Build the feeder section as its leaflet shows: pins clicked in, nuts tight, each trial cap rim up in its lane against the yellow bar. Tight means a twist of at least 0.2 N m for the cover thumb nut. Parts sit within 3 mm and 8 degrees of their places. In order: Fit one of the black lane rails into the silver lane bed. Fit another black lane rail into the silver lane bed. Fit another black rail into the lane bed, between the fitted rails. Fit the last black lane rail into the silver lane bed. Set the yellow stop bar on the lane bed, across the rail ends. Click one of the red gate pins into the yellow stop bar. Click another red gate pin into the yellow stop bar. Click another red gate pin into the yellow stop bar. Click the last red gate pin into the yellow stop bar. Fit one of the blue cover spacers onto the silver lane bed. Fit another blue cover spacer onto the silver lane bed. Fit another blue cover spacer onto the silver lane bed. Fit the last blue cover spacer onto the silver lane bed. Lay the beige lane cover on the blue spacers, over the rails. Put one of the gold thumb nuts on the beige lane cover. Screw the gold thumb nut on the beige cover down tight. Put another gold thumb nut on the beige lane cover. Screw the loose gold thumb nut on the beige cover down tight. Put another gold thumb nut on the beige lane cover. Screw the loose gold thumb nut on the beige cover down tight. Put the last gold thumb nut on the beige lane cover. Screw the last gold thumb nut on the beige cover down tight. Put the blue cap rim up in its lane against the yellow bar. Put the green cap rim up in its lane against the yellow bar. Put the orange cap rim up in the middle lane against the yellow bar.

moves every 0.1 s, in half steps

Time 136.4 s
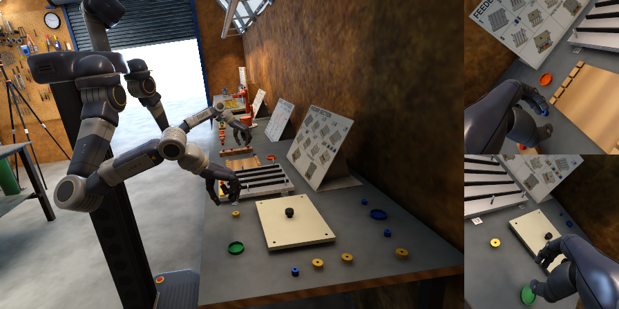C519 R481597422500600500592500540028t515525624i524568625m506568625r490541566l479539559e386572408 L501610602501600500405501530023t515472624i524434625m506434625r490460566l479461559e408582585

L523506595500488500500
L521506587500490500500
L517506573500490500500e521472540
L515506558500492500500
L508508542
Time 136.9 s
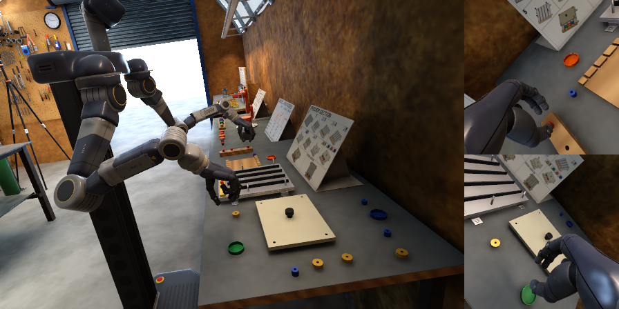C519 R481597422500600500592500540028t515525624i524568625m506568625r490541566l479539559e386572408 L507612622500600499402500522023t515472624i524434625m506434625r490460566l479461559e415575596

L504508525501496498500
L502504513
hold
hold
hold
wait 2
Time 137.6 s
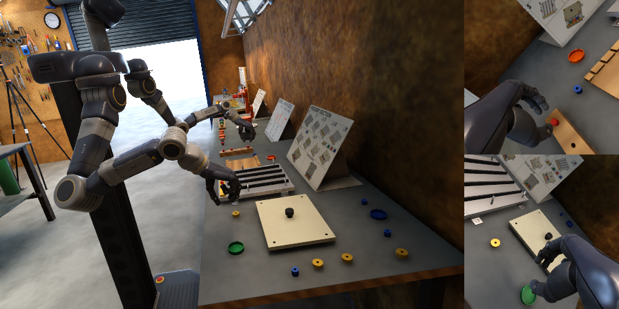C519 R481597422500600500592500540028t515525624i524568625m506568625r490541566l479539559e386572408 L507613625501600500402501520023t515472624i524434625m506434625r490460566l479461559e416574597

L498500496
hold
hold
hold
L496518500502500501500
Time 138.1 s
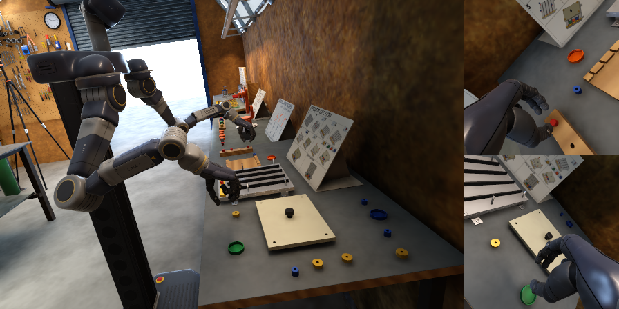C519 R481597422500600500592500540028t515525624i524568625m506568625r490541566l479539559e386572408 L507613624501600500402501520023t515472624i524434625m506434625r490460566l479461559e416574596

L493538500
L496540500
L498528499500500500500
L498514499
hold
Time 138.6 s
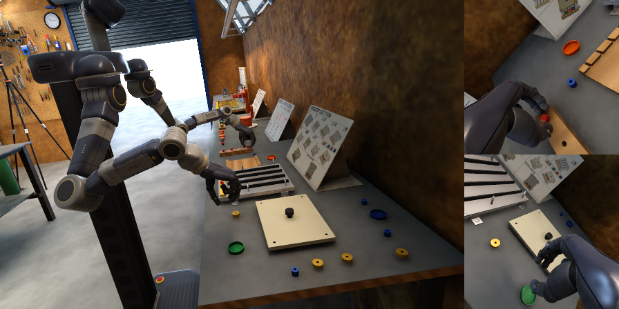C519 R481597422500600500592500540028t515525624i524568625m506568625r490541566l479539559e386572408 L507621624500600500402500520023t515472624i524434625m506434625r490460566l479461559e415575595

hold
Lt500497500i500504500m500504500
Lm500505500
Lt500497500i500505500m500505500
Lt499497500i500505500m500505500
Li500505500m500505500
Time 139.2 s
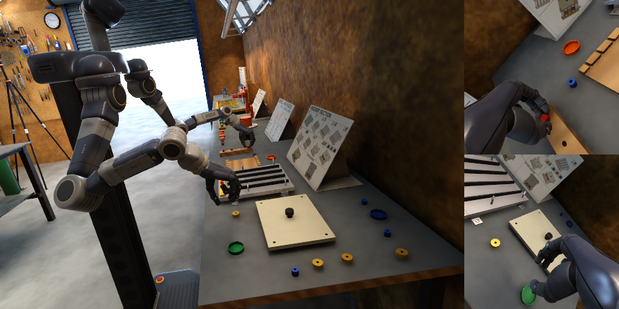C519 R481597422500600500592500540028t515525624i524568625m506568625r490541566l479539559e386572408 L507621624500600500402500520012t515468624i524441625m506441625r490460566l479461559e415575595

Lt500497501i500505500m500505500
Lt500497501i500505500m500505500
Lt500501500i500505500m500500499
Lt500497499i499503500m500502499
Lt501492498i499501499m500504498r500500499
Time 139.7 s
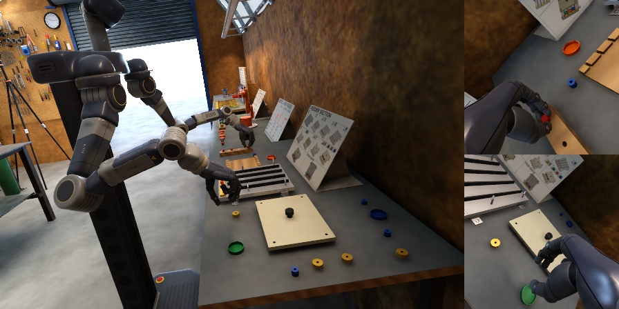C519 R481597422500600500592500540028t515525624i524568625m506568625r490541566l479539559e386572408 L507621624500600500402500520008t515467625i524446626m507444626r490460566l479461559e415575595

Lt501489497i499502498m500506498r500500497l500500498
Li499503498l501500497
Lr500500497
Li499504499r500500497l501499497
hold
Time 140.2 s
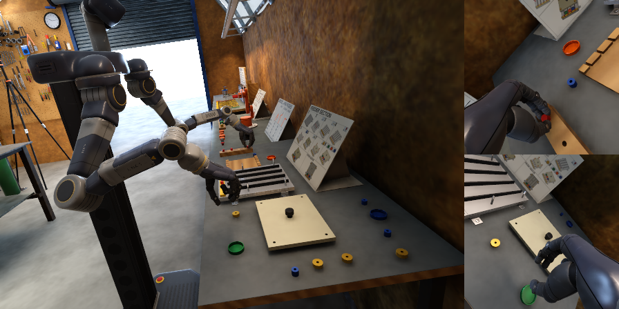C519 R481597422500600500592500540028t515525624i524568625m506568625r490541566l479539559e386572408 L507621624500600500402500520006t515465624i524445625m507444626r491460561l479461555e415575595

Lt500492498r500500497l500500498
Ll500500498
L498496499r499500497
L498478499
L496456495r500499498l500499499
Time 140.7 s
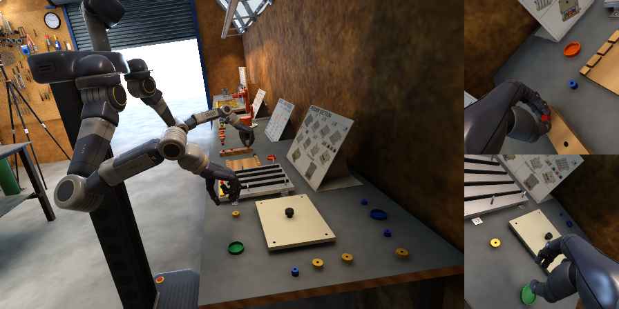C519 R481597422500600500592500540028t515525624i524568625m506568625r490541566l479539559e386572408 L507618624500600500402500520006t515466624i524445625m507444626r490460558l479460553e415575595

L492442474
L486440445
L479452421t501491497r499499499l500499499
L477466405t501490497i499504498m499506497
L477478398t501488497i499505498m499507497r500499499l500499499
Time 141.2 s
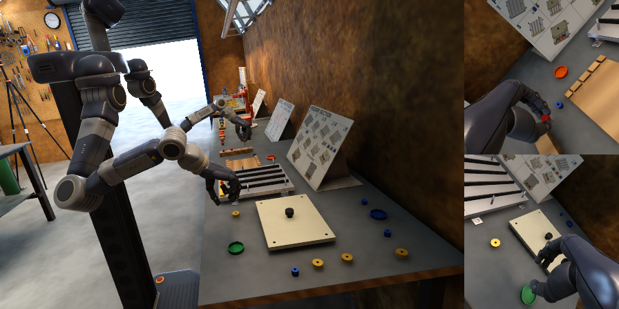C519 R481597422500600500592500540028t515525624i524568625m506568625r490541566l479539559e386572408 L502606606500600501402500520006t515466624i524445625m507444626r490458556l478459551e411580589

L477482398r500499499
L475486397
L475488397t501489496
L475490397r500499500
L475492397e476512465
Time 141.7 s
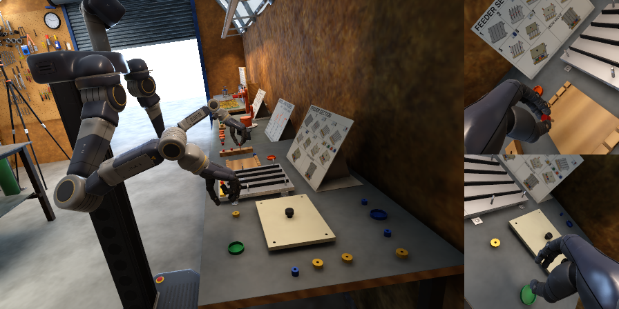C519 R481597422500600500592500540028t515525624i524568625m506568625r490541566l479539559e386572408 L495602577500600501402500520006t515465624i524445625m507444626r490457556l478458551e403586575

L475494397
L474496399
L474498399
L475498397
L475498397
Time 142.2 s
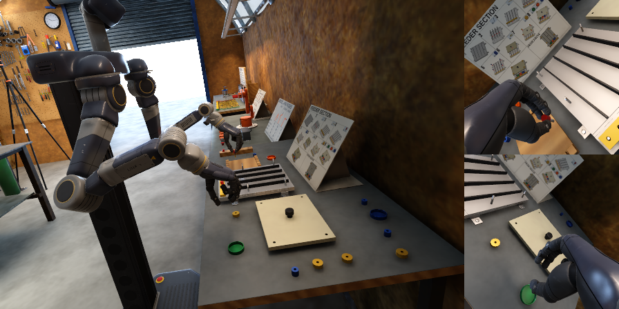C519 R481597422500600500592500540028t515525624i524568625m506568625r490541566l479539559e386572408 L488602549500600500402500520006t515465624i524445625m506444626r490457556l478458551e397588566

L474500399
L474502399
L474502399
L474504399
L476506400
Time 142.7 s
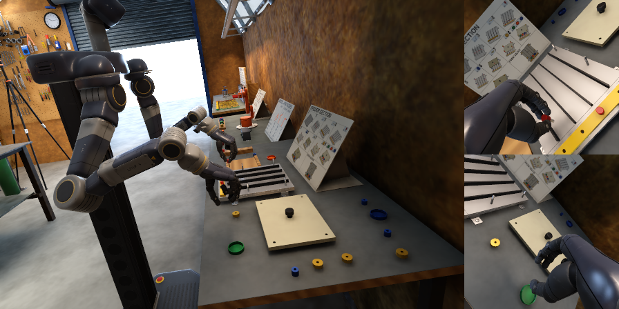C519 R481597422500600500592500540028t515525624i524568625m506568625r490541566l479539559e386572408 L481603521500600501402500520006t515465624i524445625m506444626r490457556l478458551e398588565

L477508398e554492515
L476512400
L477514410
L479514418
L481516433
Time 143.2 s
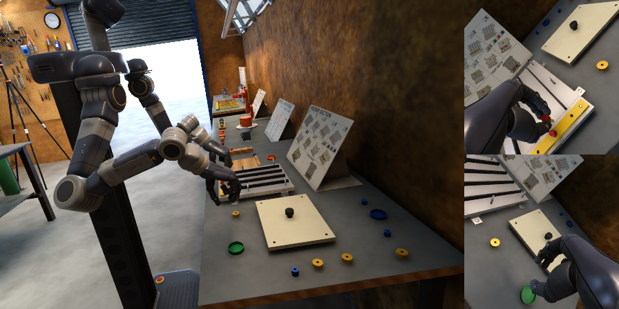C519 R481597422500600500592500540028t515525624i524568625m506568625r490541566l479539559e386572408 L475606495500600501402500520006t515465624i524445625m506444626r490457556l478458551e413585565

L484518449
L489518468t500491497
L494518483t500493498i499504499m499506498
L497512494
Lt500492498i499503499
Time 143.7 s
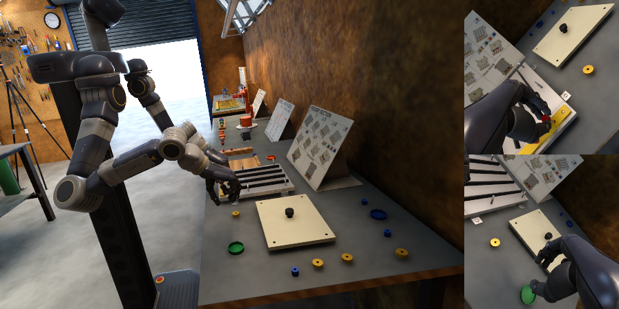C519 R481597422500600500592500540028t515525624i524568625m506568625r490541566l479539559e386572408 L473611489500600500402500520006t515466624i524446625m506445626r490457556l478458551e417585563

hold
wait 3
L498498503
hold
L498498503
hold
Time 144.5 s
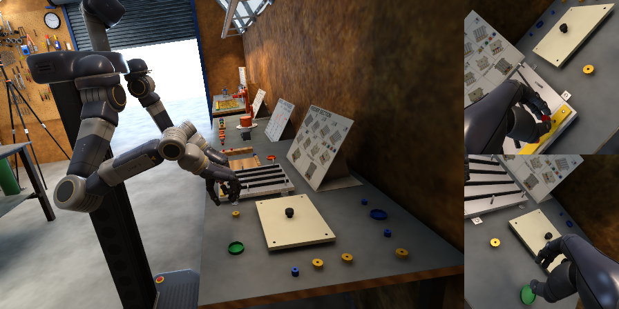C519 R481597422500600500592500540028t515525624i524568625m506568625r490541566l479539559e386572408 L473610489500600500402500520006t515466624i524446625m506445626r490457556l478458551e417585563

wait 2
L500502500502500497500
L500504500503500495500
L500506500
L497508501501500498500
L496510502
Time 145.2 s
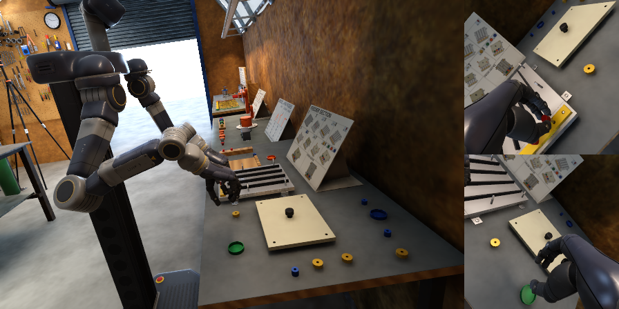C519 R481597422500600500592500540028t515525624i524568625m506568625r490541566l479539559e386572408 L474612489502600502402502520006t515466624i524446625m506445626r490457556l478458551e417585563

L498510503
L499510502
L499510502
L497510501
L498512503
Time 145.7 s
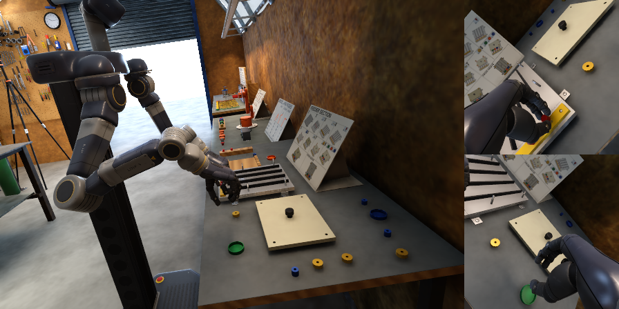C519 R481597422500600500592500540028t515525624i524568625m506568625r490541566l479539559e386571408 L474615489503600502402502520006t515466624i524446625m506445626r490457556l478458551e415585563

L496514502t499489497i499504498m500506497
L497510501i499505498
hold
L498504503t500489497i499504499
hold
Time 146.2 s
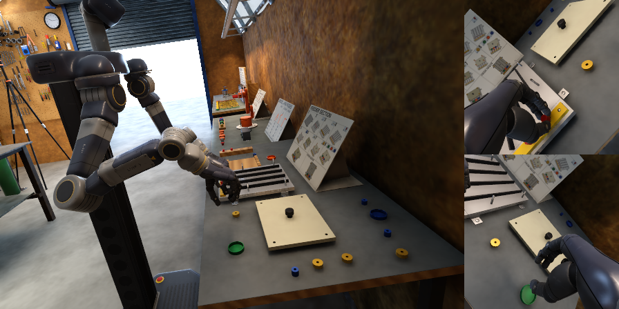C519 R481597422500600500592500540028t515525624i524568625m506568625r490541566l479539559e386572408 L474616489503600502402502520005t514466624i524446625m506445626r490457556l478458551e414585563

Lt501487496m500507496
L497506501t501484494i498506497m500509495
L497508501t501483494i498507497
L498510503
L498514503
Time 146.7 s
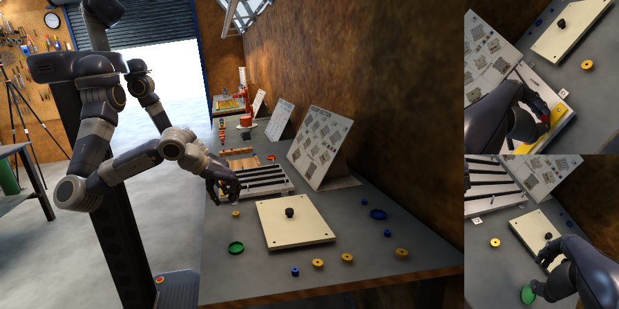C519 R481597422500600500592500540028t515525624i524568625m506568625r490541566l479539559e386571408 L474617489503600502402502520005t514465624i523446625m507444625r490457556l478458551e414585563

L496518502
L496520502
L498518503
hold
hold
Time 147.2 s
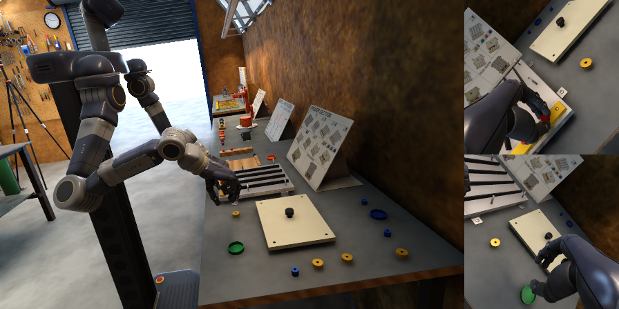C519 R481597422500600500592500540028t515525624i524568625m506568625r490541566l479539559e386571408 L474618489503600502402502520005t513465624i523447625m507444625r490457556l478458551e413586563

L498502503t503483495m499510496
L498494503
L498494503
Lt502486496i499506498m499509496
Lt502489496i499504498m499508496
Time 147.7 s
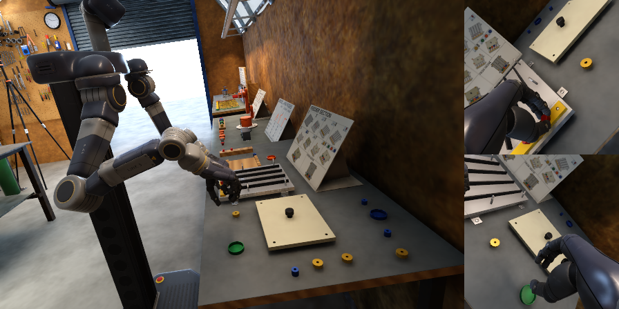C519 R481597422500600500592500540028t515525624i524568625m506568625r490541566l479539559e386572408 L474618489502600502402502520005t514465624i524446625m506444626r490457556l478458551e413586563

Lt502487496i499505498m499509496
L499496502500500500500t502490497m499507497
L499498502t500496499i500502500m500502499
L499494502t500501500i500499500m500499500
L499474506t500502500i500498500m501498500
